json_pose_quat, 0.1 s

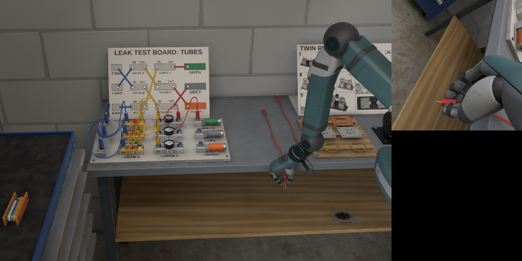R 334 -323 753, -27 -26 -93, 93 -31 -18, 7, tips 15 33 124, 24 54 126, 7 56 126. Base. Camera 749 1034 1797, -6 -85 -52, -100 7 0
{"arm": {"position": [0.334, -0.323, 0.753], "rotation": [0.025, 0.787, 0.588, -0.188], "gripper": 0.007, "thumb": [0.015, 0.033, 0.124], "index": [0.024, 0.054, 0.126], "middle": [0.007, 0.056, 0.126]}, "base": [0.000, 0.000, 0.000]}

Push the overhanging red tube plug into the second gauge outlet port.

{"arm": {"gripper": 0.000, "thumb": [0.017, 0.049, 0.120], "index": [0.023, 0.050, 0.123], "middle": [0.005, 0.049, 0.123]}}
